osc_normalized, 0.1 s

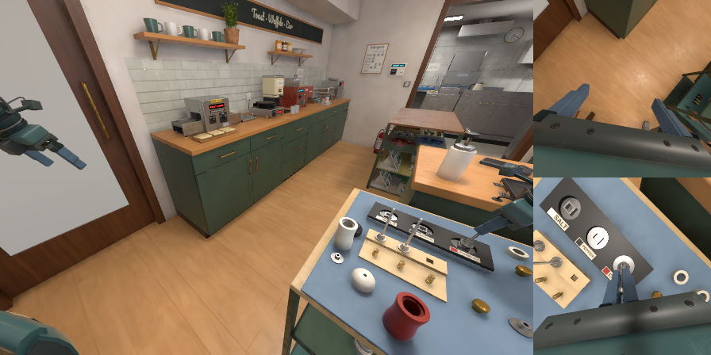R 561 -465 958, 30 13 -94, 50 -87 4, 5. L 444 695 1084, 39 0 -92, 3 -100 1, 110. Base. Camera 117 19 1310, 84 18 -51, 21 -98 0

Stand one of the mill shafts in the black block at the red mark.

[0.005, 0.002, -0.004, 0.000, 0.000, 0.000, 1.00, 0.000, 0.000, 0.000, 0.000, 0.000, 0.000, -1.00, 0.000, 0.000, 0.000]
